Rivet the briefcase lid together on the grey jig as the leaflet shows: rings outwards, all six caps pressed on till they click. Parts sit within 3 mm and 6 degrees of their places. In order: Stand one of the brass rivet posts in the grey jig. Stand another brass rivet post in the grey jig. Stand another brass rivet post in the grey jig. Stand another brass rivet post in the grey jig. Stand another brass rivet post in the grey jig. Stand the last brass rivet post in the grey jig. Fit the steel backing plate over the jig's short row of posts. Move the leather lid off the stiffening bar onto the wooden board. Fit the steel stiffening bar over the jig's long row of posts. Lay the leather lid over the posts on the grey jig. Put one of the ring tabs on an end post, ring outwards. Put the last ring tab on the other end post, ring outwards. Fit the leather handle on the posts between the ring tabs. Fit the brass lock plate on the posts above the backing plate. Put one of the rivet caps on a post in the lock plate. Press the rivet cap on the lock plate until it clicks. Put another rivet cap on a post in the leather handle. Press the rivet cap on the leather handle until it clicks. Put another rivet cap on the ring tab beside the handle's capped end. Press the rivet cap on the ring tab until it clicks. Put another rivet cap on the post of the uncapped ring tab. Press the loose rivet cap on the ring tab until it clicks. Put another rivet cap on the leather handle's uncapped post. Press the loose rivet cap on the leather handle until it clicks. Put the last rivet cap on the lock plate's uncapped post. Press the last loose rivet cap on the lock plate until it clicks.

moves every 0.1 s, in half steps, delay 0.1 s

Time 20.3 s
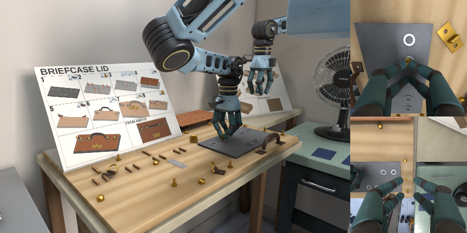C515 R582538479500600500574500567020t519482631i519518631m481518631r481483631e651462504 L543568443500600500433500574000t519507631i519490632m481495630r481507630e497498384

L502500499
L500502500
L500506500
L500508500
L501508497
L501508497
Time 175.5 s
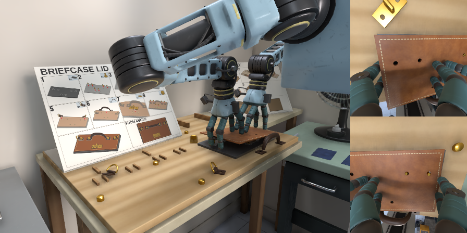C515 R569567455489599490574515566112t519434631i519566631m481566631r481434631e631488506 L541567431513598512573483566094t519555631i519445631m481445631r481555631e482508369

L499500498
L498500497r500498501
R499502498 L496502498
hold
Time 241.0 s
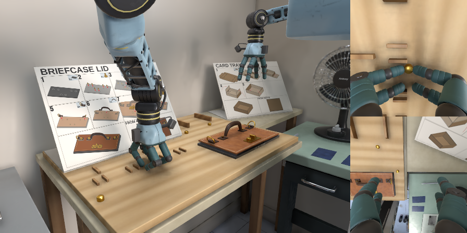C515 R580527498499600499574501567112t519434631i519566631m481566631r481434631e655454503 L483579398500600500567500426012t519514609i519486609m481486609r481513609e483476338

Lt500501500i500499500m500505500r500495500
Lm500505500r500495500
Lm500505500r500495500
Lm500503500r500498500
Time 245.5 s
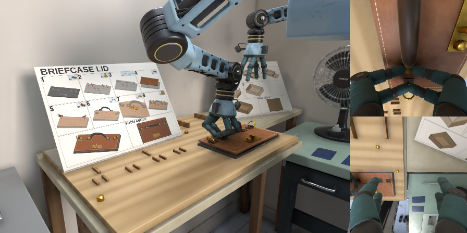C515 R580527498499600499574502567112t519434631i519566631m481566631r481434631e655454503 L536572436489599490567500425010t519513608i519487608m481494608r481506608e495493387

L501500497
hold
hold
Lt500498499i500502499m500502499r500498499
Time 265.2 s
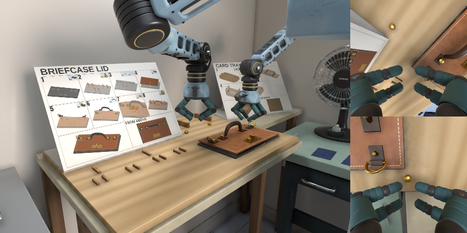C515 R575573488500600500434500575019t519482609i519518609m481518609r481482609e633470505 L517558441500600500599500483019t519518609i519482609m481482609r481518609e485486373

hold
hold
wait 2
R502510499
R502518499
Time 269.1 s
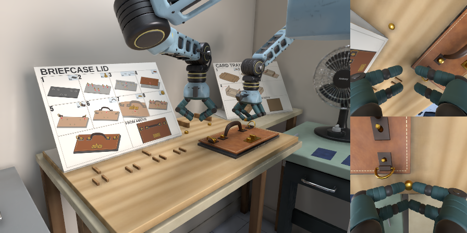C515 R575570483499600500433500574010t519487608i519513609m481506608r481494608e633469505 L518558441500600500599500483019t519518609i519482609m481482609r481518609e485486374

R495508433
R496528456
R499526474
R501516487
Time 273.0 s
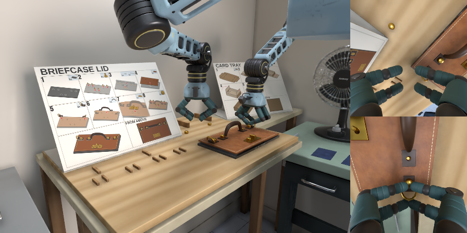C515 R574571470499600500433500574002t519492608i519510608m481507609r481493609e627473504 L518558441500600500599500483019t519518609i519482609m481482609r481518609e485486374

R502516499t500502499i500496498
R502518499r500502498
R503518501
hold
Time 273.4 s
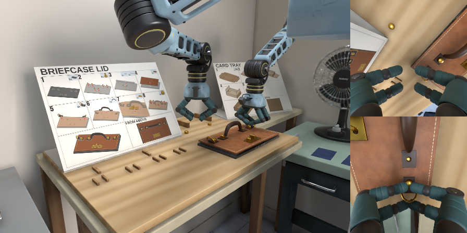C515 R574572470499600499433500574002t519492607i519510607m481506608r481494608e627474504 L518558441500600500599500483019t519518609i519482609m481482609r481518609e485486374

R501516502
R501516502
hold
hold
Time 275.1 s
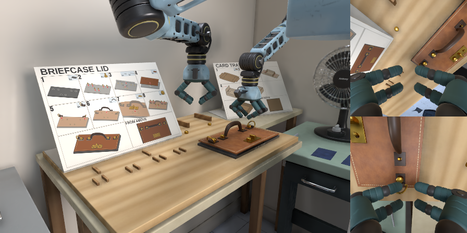C515 R567566476500600500429500571019t519482609i519518609m481518609r481482609e623469504 L517544441500600500599500483019t519518609i519482609m481482609r481518609e483481373

R403520570500478500500
R403522570501476502500
R407522569501476502500 L503498498
R419522559501476502500
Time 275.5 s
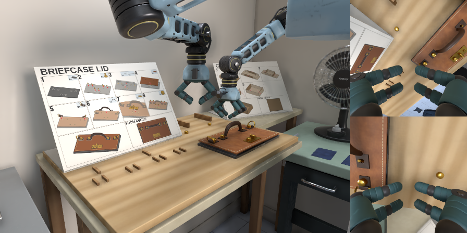C515 R552569487501600499421501562019t519482609i519518609m481518609r481482609e614471502 L517544441500600500599500483019t519518609i519482609m481482609r481518609e483481373

R435520547501478502500
R458520531502482503500
R478518518502486503500 L502500499
hold
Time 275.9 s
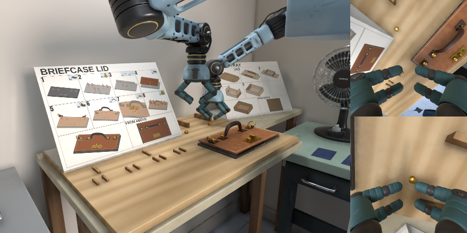C515 R539572496501600499414501551019t519482609i519518609m481518609r481482609e604476496 L517544441500600500599500483019t519518609i519482609m481482609r481518609e483481373

hold
hold
hold
R502500499
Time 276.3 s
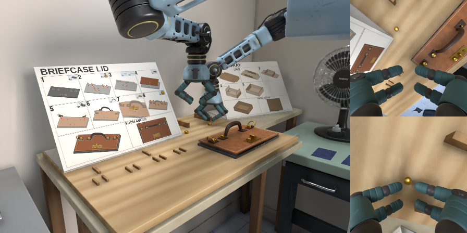C515 R538574497500600500412500548019t519482609i519518609m481518609r481482609e603477496 L517544441500600500599500483019t519518609i519482609m481482609r481518609e483481373

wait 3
R503508498500498500500
R503518498
R503522498
R502520499
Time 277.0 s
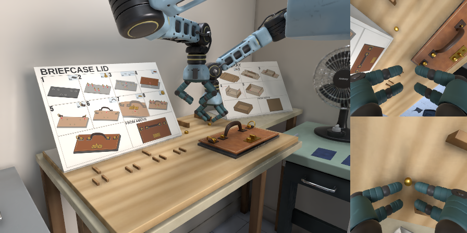C515 R538575497500600500412500547019t519482609i519518609m481518609r481482609e603478495 L517544441500600500599500483019t519518609i519482609m481482609r481518609e483481373

R502514499
R502510499
hold
hold
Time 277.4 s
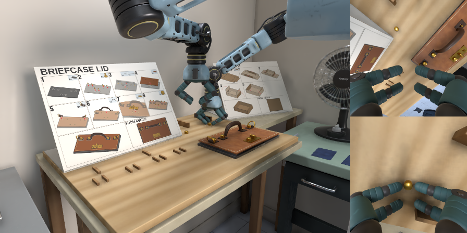C515 R538579497500600500412500547019t519482609i519518609m481518609r481482609e602480494 L517544441500600500599500483019t519518609i519482609m481482609r481518609e483481373

hold
Rt500505500i500495500m500495500r500504500 L503500501
hold
Rr500504500
Rt500500501i500500501m500496501r500504501 L502498499
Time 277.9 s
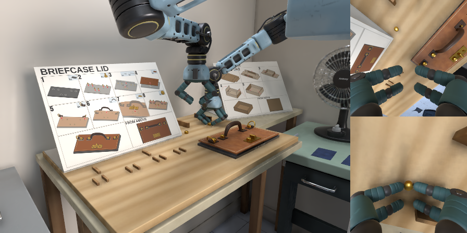C515 R538579497500600500412500547013t519486609i519515609m481515609r481484608e602480494 L517544441500600500599500483019t519518609i519482609m481482609r481518609e483481373

Rt500499500i500501500m500496500r500504500
Rm500495500r500505500
Rm500495500r500505500
Rm500495500r500504500
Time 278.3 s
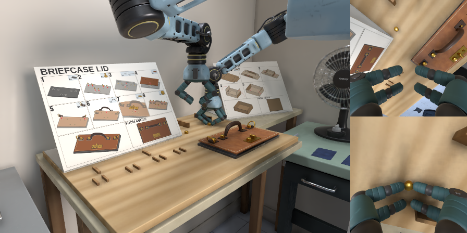C515 R538579497500600500412500547013t519486609i519515609m481510609r481490609e602480494 L517544441500600500599500483019t519518609i519482609m481482609r481518609e483481373

Rm500495501r500504501
Rm500499500
Rt500501500i500497499m500499499r500501499
Rt500504498i500494497m500496496r500504496
hold
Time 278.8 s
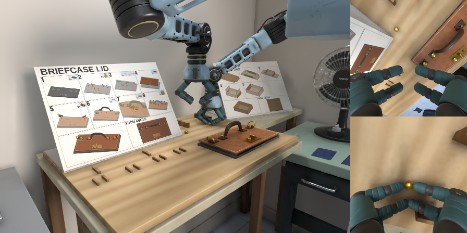C515 R538579496500600500412500547013t519486609i519515609m481506609r481493609e602480494 L517544441500600500599500483019t519518609i519482609m481482609r481518609e483481373

Rr500504497
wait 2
R502496499
R502490499
R502484499
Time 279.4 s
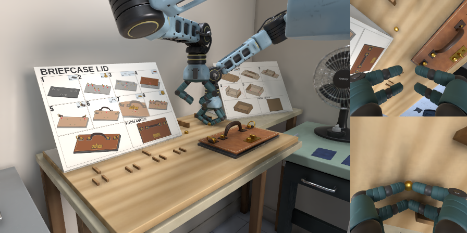C515 R538579497500600500412500547010t519487608i519513608m481506608r481493608e602480494 L517544441500600500599500483019t519518609i519482609m481482609r481518609e483481373

R505478494502500499500
R518472477502498499500
R535468456504496499500
R558472426508492497500
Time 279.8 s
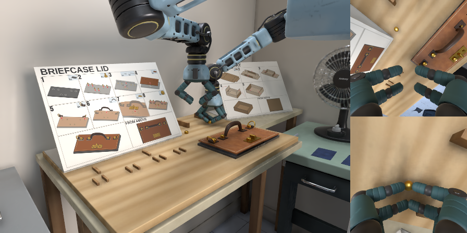C515 R539576496500600500412500547010t519487608i519513608m481506608r481493608e603478495 L517544441500600500599500483019t519518609i519482609m481482609r481518609e483481373

R575476402509488496500
R587478386511486495500
R589480382510486493500
R581484395510486493500
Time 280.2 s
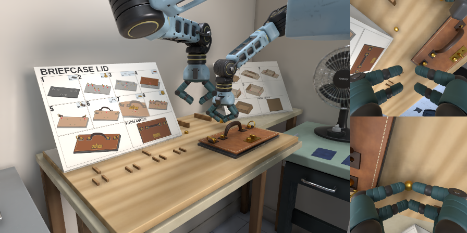C515 R550571481501600506409498541010t519487608i519513608m481506608r481493608e608472500 L517544441500600500599500483019t519518609i519482609m481482609r481518609e483481373

R564488414510486493500
R545496442508488494500
R527502465507490495500
hold
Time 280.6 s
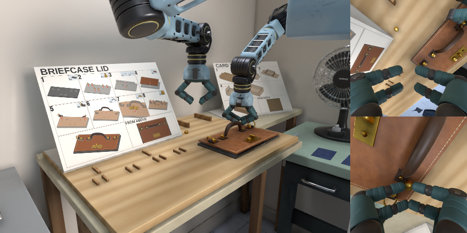C515 R562569465503599513406499533010t519487608i519513608m481506608r481493608e608472499 L517544441500600500599500483019t519518609i519482609m481482609r481518609e483481373

hold
hold
R502500499
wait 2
R502504499
R502508499
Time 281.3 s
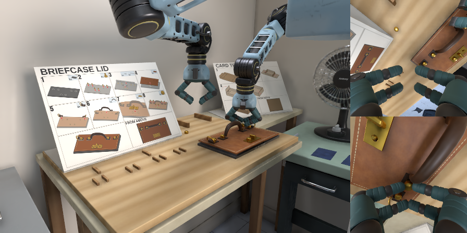C515 R563569464504599514405500531010t519487608i519513608m481506608r481493608e607472499 L517544441500600500599500483019t519518609i519482609m481482609r481518609e483481373

R503512498
R503512498
R502510499
R502508499
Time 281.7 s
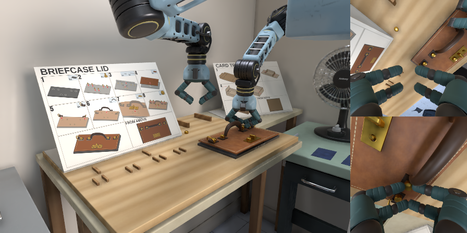C515 R564571464504599514405500531010t519487608i519513608m481506608r481493608e607473499 L517544441500600500599500483019t519518609i519482609m481482609r481518609e483481373

hold
hold
hold
hold
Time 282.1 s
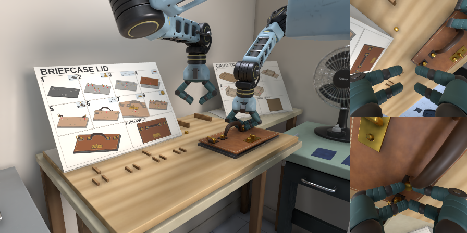C515 R564572464504599514405500531010t519487608i519513608m481506608r481493608e607474499 L517544441500600500599500483019t519518609i519482609m481482609r481518609e483481373

Rt500502499i500498499m500498499r500502499
R502496499t500501500i500499500m500499500r500501500
R503492501t500498500i500502500m500502500r500498500e496490501
R501486502t500496500i500504500m500504500r500496500
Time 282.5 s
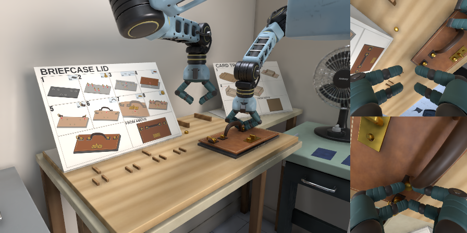C515 R564572464504599514405500531011t519487608i519514608m481506608r481493608e607474499 L517544441500600500599500483019t519518609i519482609m481482609r481518609e483481373

R501488502
Rt500498500i500502500m500505500r500495500
R503498501t500501500i500499500m500507500r500494500
hold
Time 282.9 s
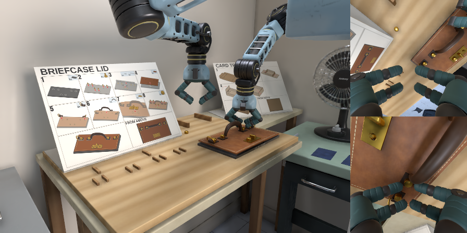C515 R564571464504599514405500531018t519483608i519517609m481510608r481489608e606472499 L517544441500600500599500483019t519518609i519482609m481482609r481518609e483481373

Rt500501501m500504501r500497501
Rt500504501i500496501m500496501r500504501
R502498499t500504501i500496501m500496501r500504501
Rt500505500i500496500m500495500r500505500
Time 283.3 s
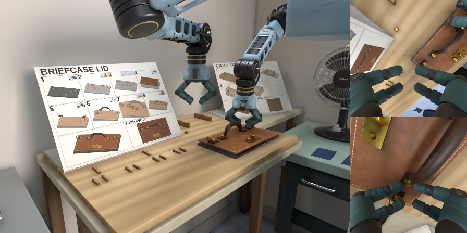C515 R564571464504599514405500531012t519486609i519514609m481513609r481487609e607472499 L517544441500600500599500483019t519518609i519482609m481482609r481518609e483481373

Rt500505500i500495500m500495500r500505500
R502500499t500505500i500495500m500495500r500505500
Rt500505500i500495500m500495500r500505500
R502504499t500501499i500499499m500500499r500500499
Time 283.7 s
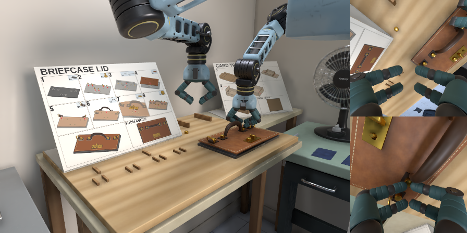C515 R564570464504599514405500531004t519490610i519511610m481508609r481492609e607471499 L517544441500600500599500483019t519518609i519482609m481482609r481518609e483481373

R502508499t500502497i500496497m500498498r500502498
R502512499t500504496i500494495m500496496r500504496
R502514499i500493495m500495496r500505496
R502516499i500493496
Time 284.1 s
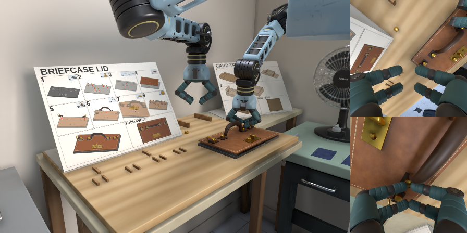C515 R564571464504599514405500531004t519490609i519511608m481506608r481494608e607472499 L517544441500600500599500483019t519518609i519482609m481482609r481518609e483481373

R502518499
R500518500
hold
hold
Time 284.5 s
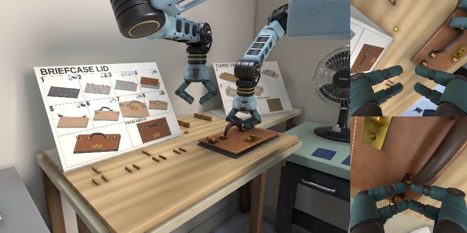C515 R564572464504599513405500531005t519490608i519511607m481506607r481494607e607472499 L518544441500600500599500483019t519518609i519482609m481482609r481518609e483481373

hold
R501506502t500504499i500495498m500497498r500503498 L499502503500484500500
R501500502t500501499i500498499m500499499r500501499 L499506506500464500500
R501496502t500499500i500501500m500501500r500499500 L499512513500440500500
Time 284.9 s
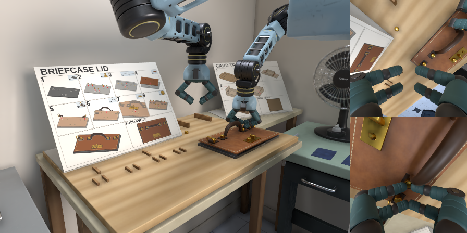C515 R564572464504599513405500531005t519490608i519511608m481506607r481494607e607472499 L517544441500600500599500488019t519518609i519482609m481482609r481518609e483481373

R502492499t500496500i500503500m500503500r500497500 L499518520500420500500
R502490499t500494500i500506500m500505500r500495500 L498526528500408500500
R503488498t500494501i500505501m500510501r500491501 L498532533501404502500
R502484499i500504501r500491501 L498536536501404502500
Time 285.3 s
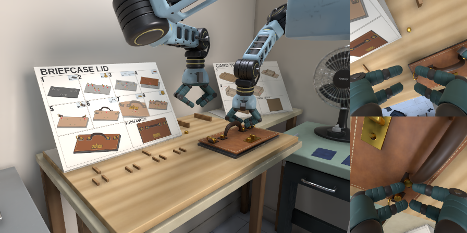C515 R564570464504599514405500531013t519485608i519515608m481510608r481490608e607472499 L517548445500600499594500535019t519518609i519482609m481482609r481518609e485485375

R503480501500502500500t500498501m500507501 L497538538501404502500
R512470506501514502500 L496540539501402502500
R524458517499528503500i500501501 L496538539501402502500
R542450532499548506500 L496538539503402501500
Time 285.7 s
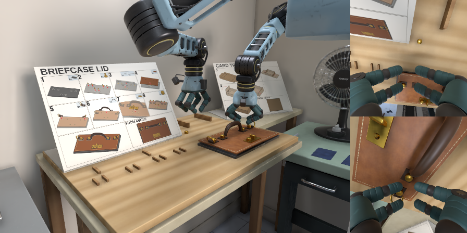C515 R565565466504599514407499538018t519483609i519517608m481518609r481483609e610469501 L516556453500600499553501585019t519518609i519482609m481482609r481518609e491491382

R558446545497564507500 L497538538503404501500
R568444555496574508500 L497538538501404502500
R572444557496578508500 L497540538501404502500
R573444559494580509500 L496538539501402502500
